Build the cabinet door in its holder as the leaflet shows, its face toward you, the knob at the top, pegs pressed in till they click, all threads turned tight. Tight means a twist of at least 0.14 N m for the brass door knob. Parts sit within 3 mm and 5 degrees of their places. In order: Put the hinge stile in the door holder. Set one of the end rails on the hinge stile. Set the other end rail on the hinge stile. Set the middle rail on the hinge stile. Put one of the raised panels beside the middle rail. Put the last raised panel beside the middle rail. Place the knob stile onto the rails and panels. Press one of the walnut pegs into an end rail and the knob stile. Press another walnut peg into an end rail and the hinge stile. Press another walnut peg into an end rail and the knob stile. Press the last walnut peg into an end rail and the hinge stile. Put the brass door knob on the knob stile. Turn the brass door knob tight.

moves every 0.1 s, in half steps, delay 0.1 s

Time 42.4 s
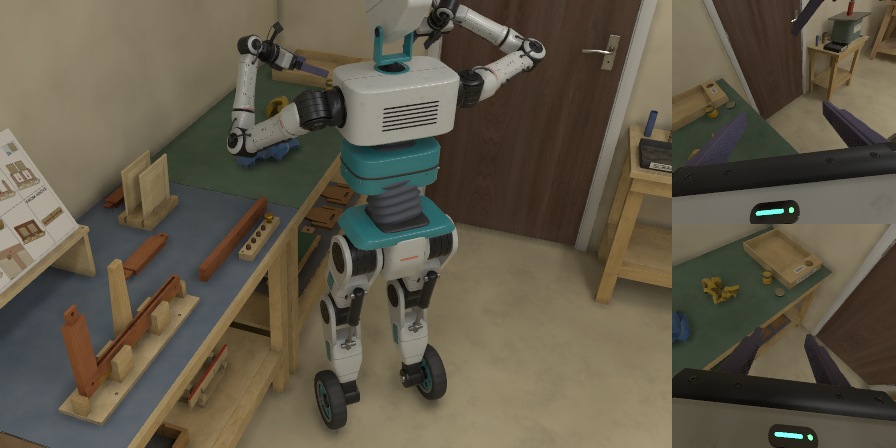C534 R574707835474572565593500536072e658691775 L488712795574544551556500417128e435743716

L489506489500498500460
L477514475498494502460
L464520461498490504460
L453528456498488504460
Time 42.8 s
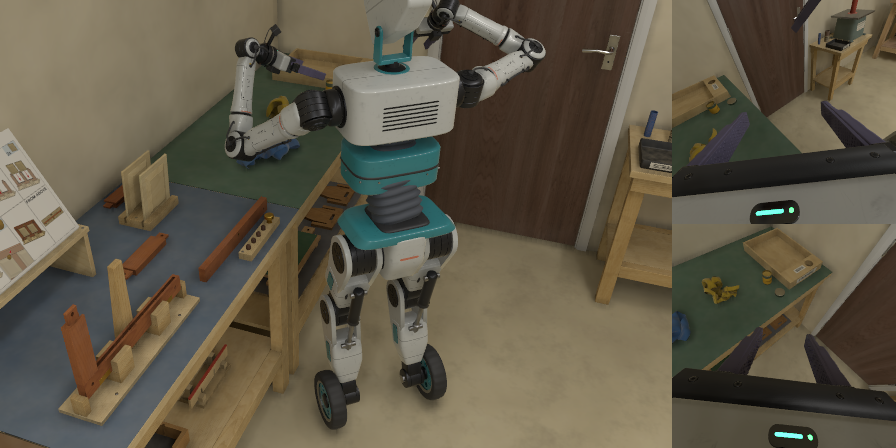C534 R574707835474572565593500536072e658691776 L484714791572545553559500419111e433744712

L437540456493484507475
L422552460491480511500e485512426
L417564472488478513500e492512433
L416572482486478512500
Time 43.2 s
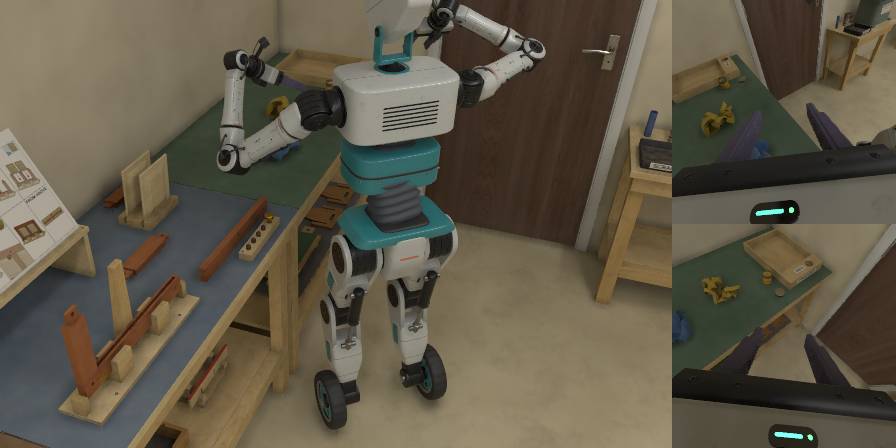C534 R574707835474572565593501536072e658691776 L469724782561552560570500428076e429747696

L418572476484480514500
L422568460484482516500
L426562443484484518500e496498431
L430558431482484518500e502500432
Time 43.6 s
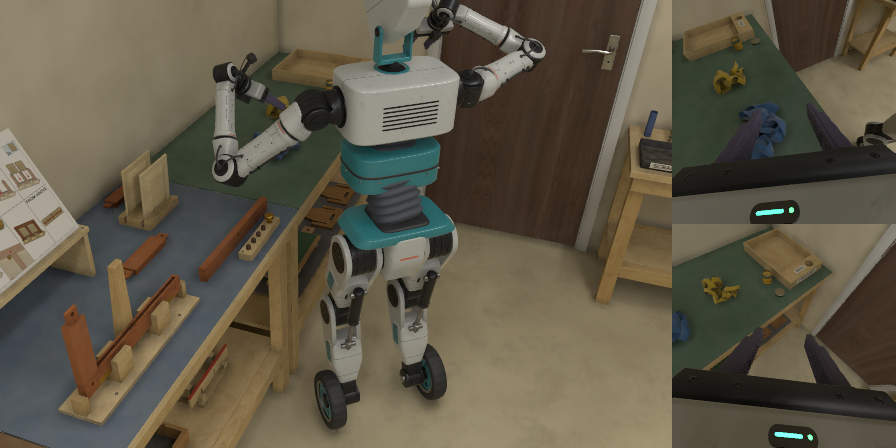C534 R574707835474572565593501536072e658691775 L451740775546564562580501440076e428748682

L435556424480486518500e506498432
L437554420480488516500e503484424
L437552418480490516500e502476420
L438552416480490518500e509482429
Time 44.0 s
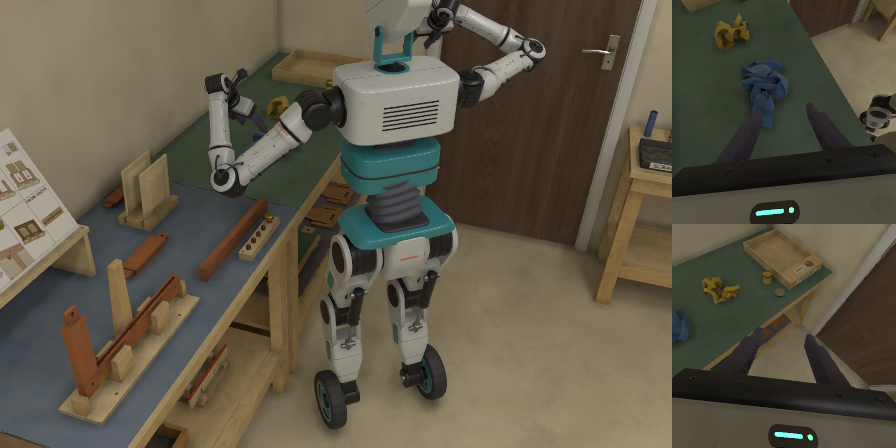C534 R574707835474572565593501536072e658691775 L435753755529578555586504449076e430746661

L440550414480492518500e510478431
L442548414478492516500e514478435
L442546413478492516500e514472437
L444546411478494516500e517476442
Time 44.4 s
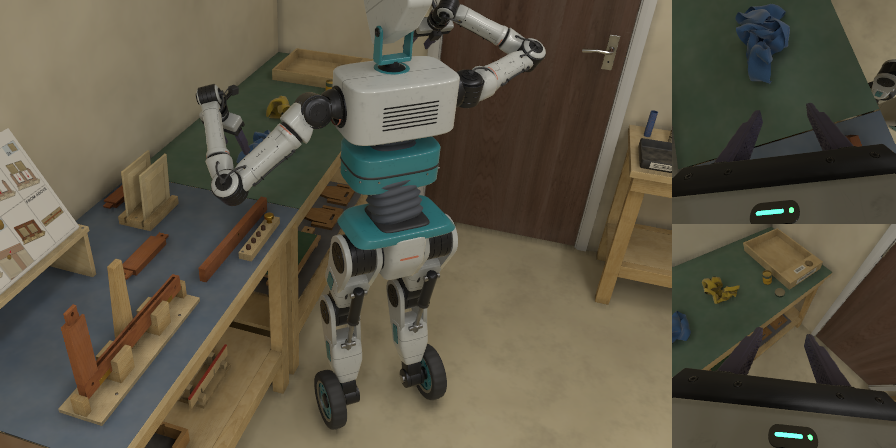C534 R574707835474572565593501536072e658691776 L423762739517588545588507453076e432743650

L444544409476496515500e517472444
L443542407476496513500e520476452
L443540405476496513500e520474454
L443540405476496515500e518470454
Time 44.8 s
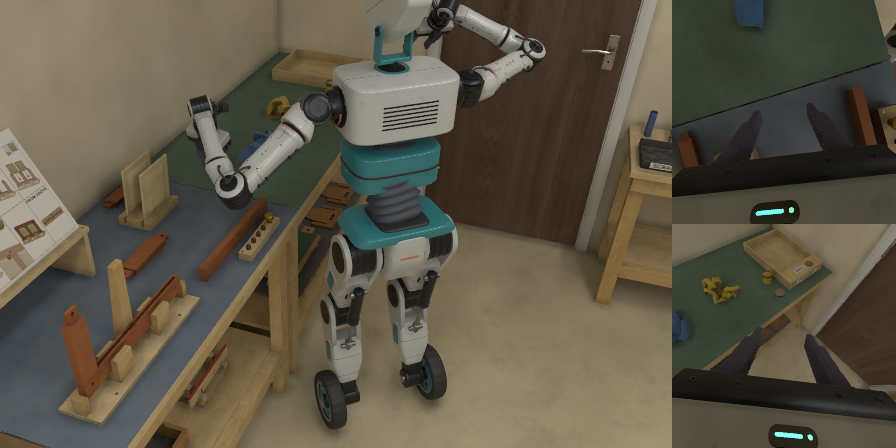C534 R574707835474572565593501536072e658691776 L410772718506595530589509455076e437738637

L443538405476498515500e516476464
L445534405474498515500
L445532403472498515500
L443530401472500513500e516494484
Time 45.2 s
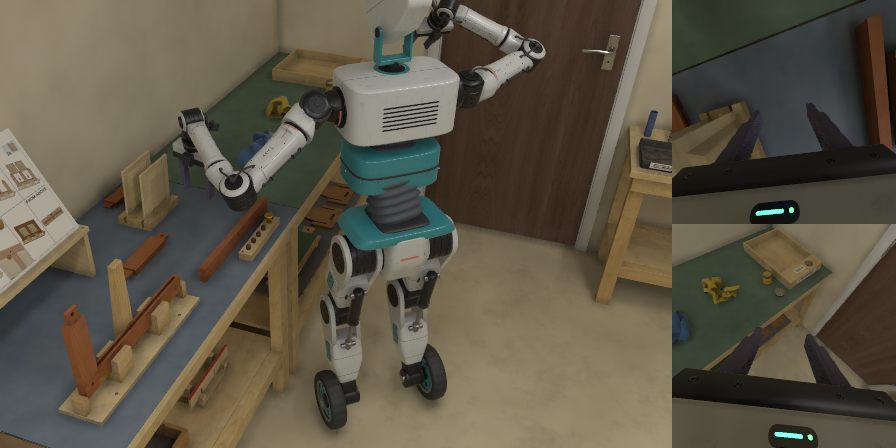C534 R574707835474572565593500536072e658691776 L398780697495599512588511454076e441733629

L445522401472500513500e514494486
L447514401472500515500
L452498398470502515500
L456482396468502514500
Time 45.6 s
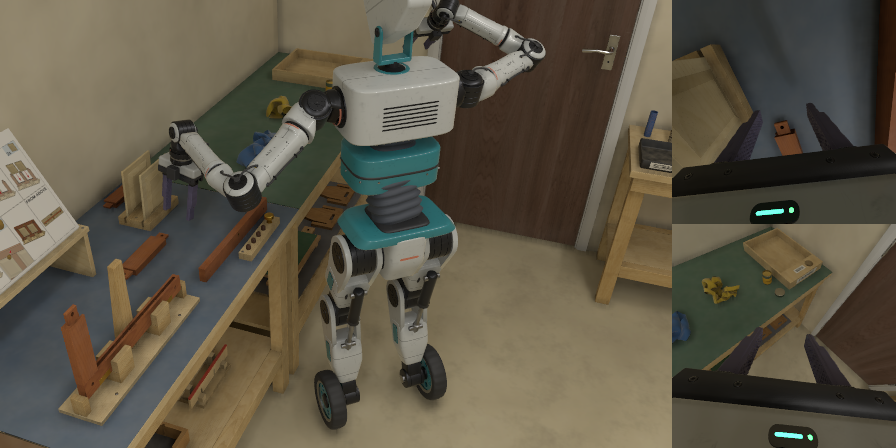C534 R574707835474572565593500536072e658691776 L385784672484598489587509451076e445729623

L456482398464502514500e505486489
L453492404462502514500e502496496
L457506422464504514500e496492500
L464518443466504512500
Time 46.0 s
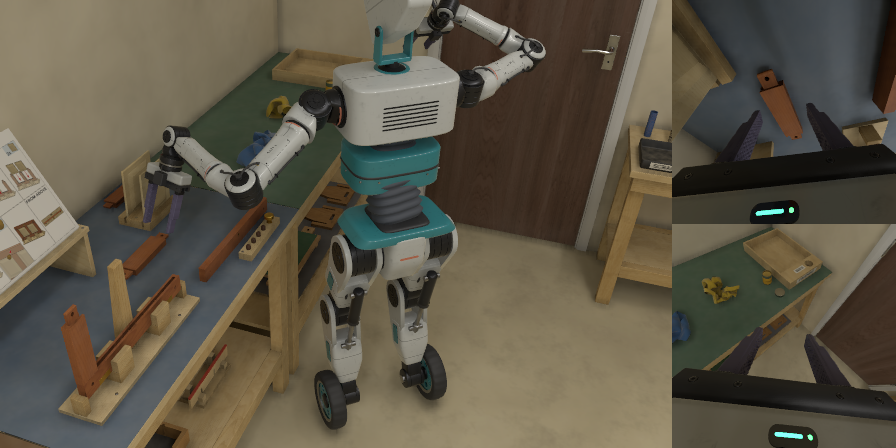C534 R574707835474572565593500536072e658691776 L375782651474590464585504447076e445727622

L476524465473504509500
L484522482481502506500
L493512493
L498504498
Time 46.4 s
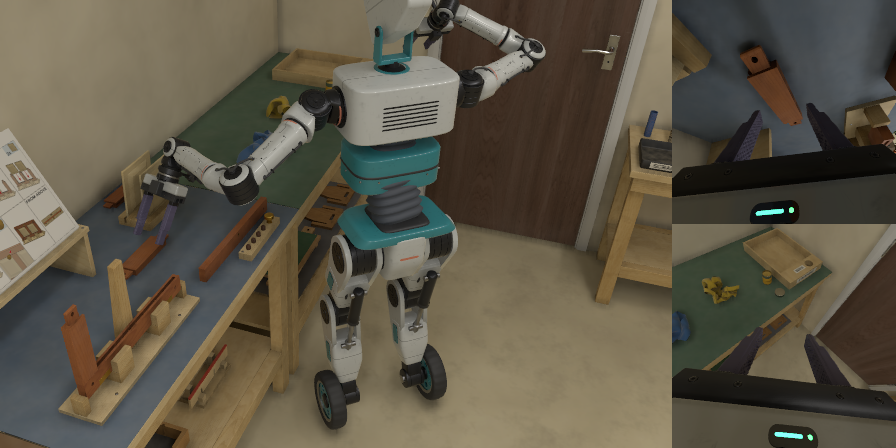C534 R574707835474572565593500536072e658691776 L371786646469582452584500446076e443725623

hold
hold
L496510498
L493520493
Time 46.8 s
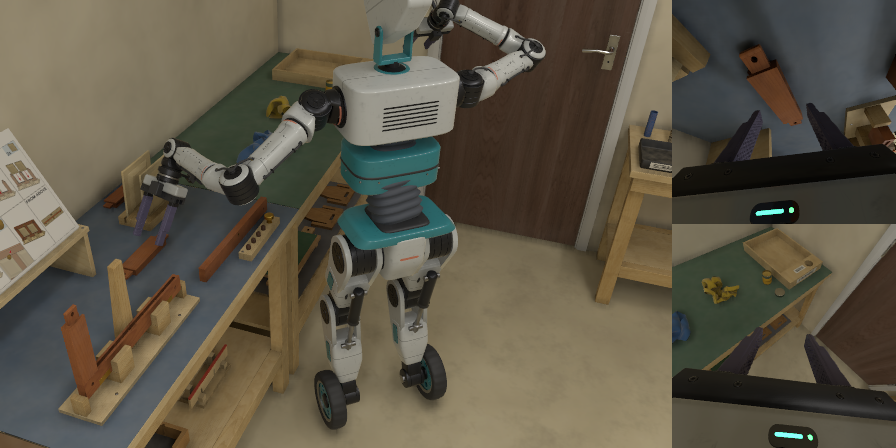C534 R574707835474572565593500536072e658691776 L371786646469582452584500446076e443725623

L490530487
L486536484500502502500
L486534482
L488528482
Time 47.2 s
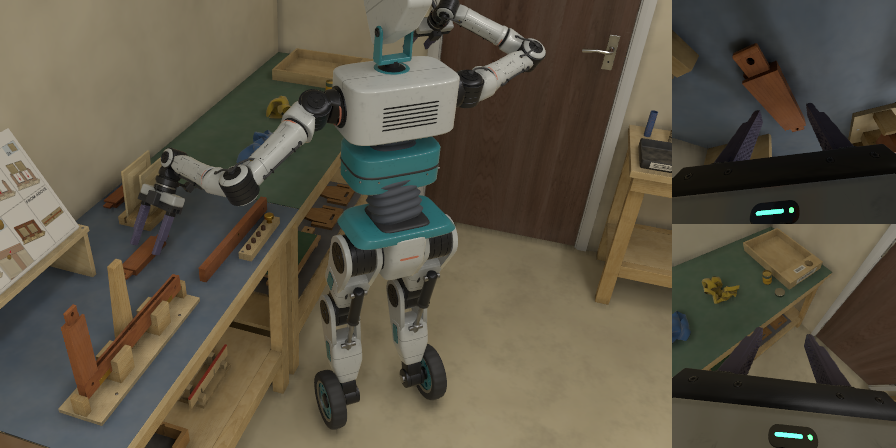C534 R574707835474572565593500536072e658691776 L369793642468582452584500445076e443725623

L491522487
L495514491
L498506498
L500502500
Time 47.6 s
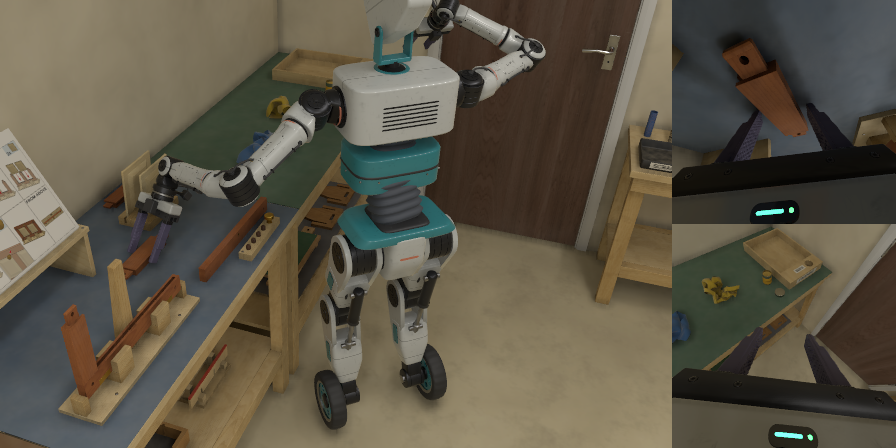C534 R574707835474572565593500536072e658691776 L367798640468582452584500445076e443726623

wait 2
L500500500500500500460
L500500500500500500460
L500500500500500500460
L500500500500500500460
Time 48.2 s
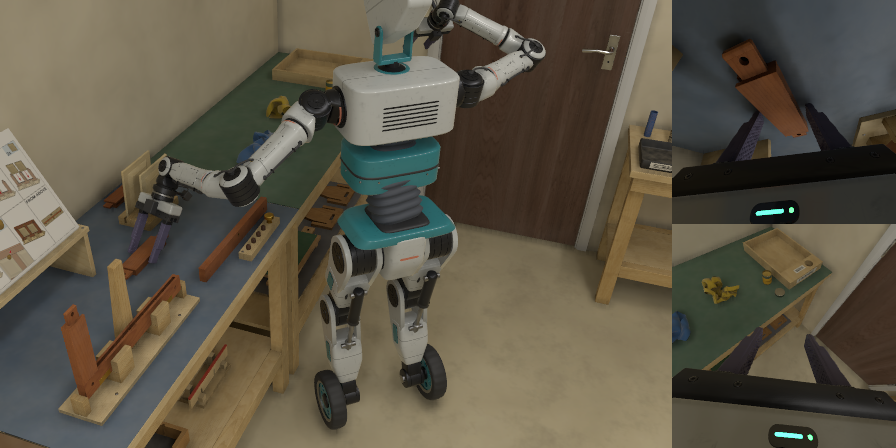C534 R574707835474572565593500536072e658691776 L367798640468582452584500445061e443726623

L500500500500500500460
L500500500500500500490
L500500500500500500490
L500500500500500500490
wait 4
L500482500e510514499
L500464498502498502500e516522498
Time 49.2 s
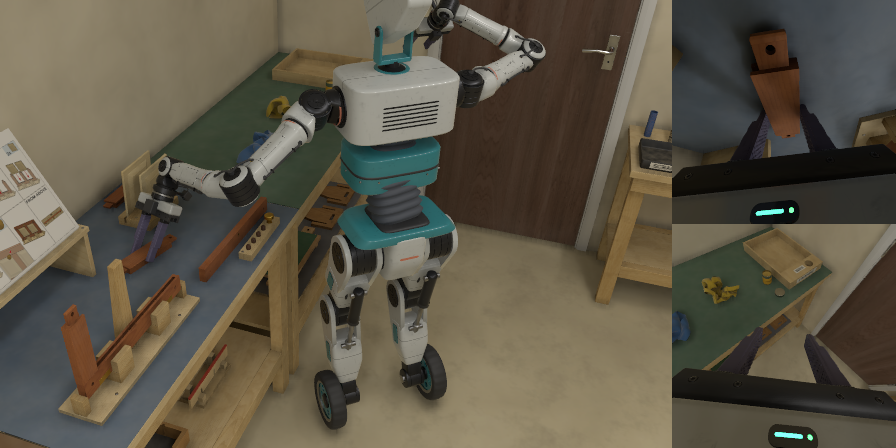C534 R574707835474572565593500536072e658691776 L367797640468582452584500445050e443726623

L503450494507490513500e525516489
L503438488511482524500e537512480
L509432475516476532500
L515430461522474537500
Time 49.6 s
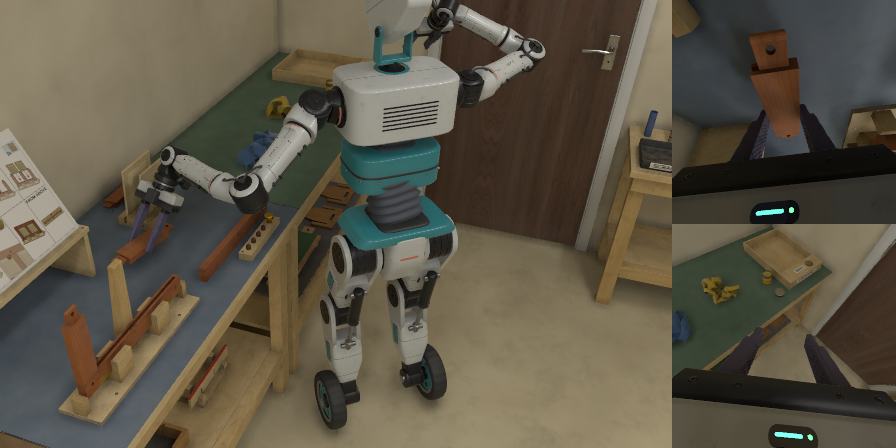C534 R574707835474572565593500536072e658691776 L367785638462581455587515454050e449730621

L520432452526472537500
L525436447528472536500
L527442443530474536500
L527446441532474534500
